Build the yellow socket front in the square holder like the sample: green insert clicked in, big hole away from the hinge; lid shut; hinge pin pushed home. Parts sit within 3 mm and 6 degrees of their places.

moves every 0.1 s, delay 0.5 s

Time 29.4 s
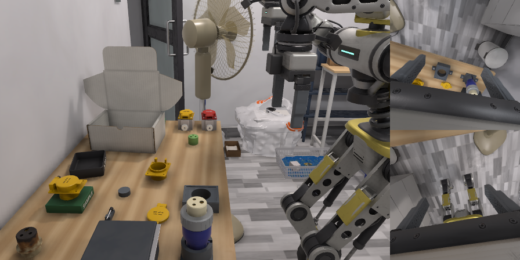C524 R559539485500600500495500600110e571495555 L547556392500600500505500400110e614499365

hold
R500498500 L500498500
R500493500e500493500 L500493500e500492500
R500485500e500484500 L500485500e500484500
R500478500e500479500 L500478500e500479500
R500474500e501478499 L500474500e500478501
R500476500e501479499 L500476500e500479501
R500479500e500480500 L500479500e500480500
R500481500e500480500 L500481500e500480500
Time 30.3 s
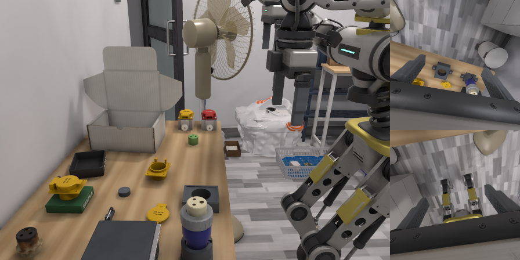C524 R559537485500600500495500600110e571494555 L547553392500600500505500400110e614498365

R500480500e500480500 L500481500e500480500
R500481500e500480500 L500481500e500480500
R500480500e500480500 L500480500e500480500
R500481500e500480500 L500480500e500480500
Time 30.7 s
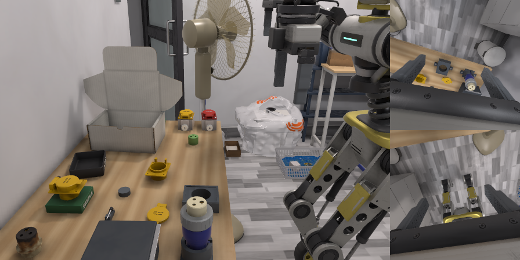C524 R559525485500600500495500600110e571483555 L547542392500600500505500400110e614487365

R500481500e500480500 L500481500e500480500
R500482500e499480500 L500482500e500481499
R500485500e498481501 L500486500e499481498
R500492500 L500492500
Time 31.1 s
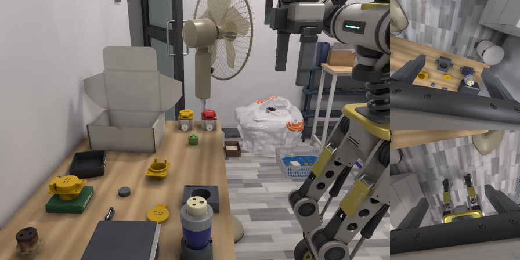C524 R559518485500600500495500600110e572477555 L547535392500600500505500400110e614480365

hold
hold
hold
hold
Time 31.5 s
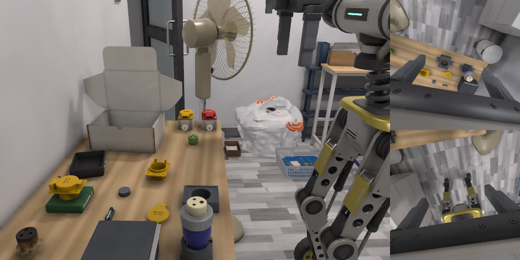C524 R559509485500600500495500600110e571466555 L547526392500600500505500400110e614470365

hold
B502500495
B508500484
B516500470
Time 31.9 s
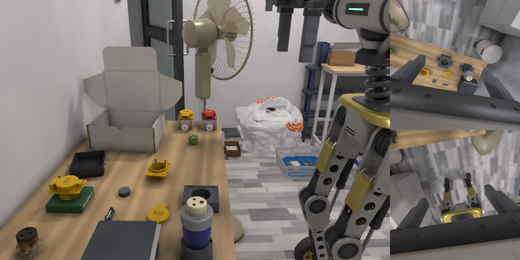C524 R559509485500600500495500600110e571465555 L547526392500600500505500400110e614469365

L498501501 B523499457
R498501501 L497501501 B529498445
B533498435
R500500502 L499499502 B536498429
B538498426
